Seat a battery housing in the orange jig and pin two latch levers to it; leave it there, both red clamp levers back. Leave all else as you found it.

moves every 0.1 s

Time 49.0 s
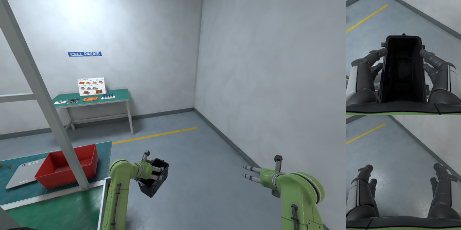C528 R601631353524568569595500468126t518426647i518574647m482574647r482426647e559624246 L475651380538568562585500448069t518543647i518458647m482445646r482555646e455639270 E516528

B505500502
B505500502
B505500503
B506500503
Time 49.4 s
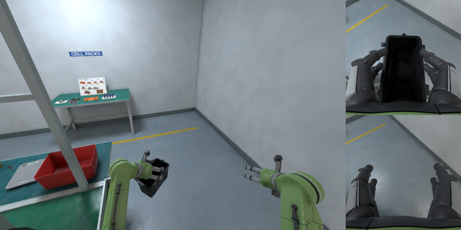C528 R600631353524568569595500468126t518426647i518574647m482574647r482426647e559624246 L475651380538568562585500448069t518543647i518458647m482445646r482555646e455639270 E516528

B507500503
B507500503
B507500503
B508500504
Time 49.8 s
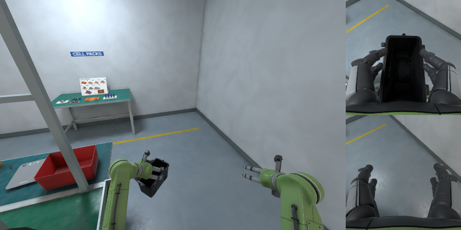C528 R600631353524568569595500468126t518426647i518574647m482574647r482426647e559624246 L475651380538568562585500448069t518543647i518458647m482445646r482555646e455639270 E516528

B509500504
B509500504
B509500504
B509500504
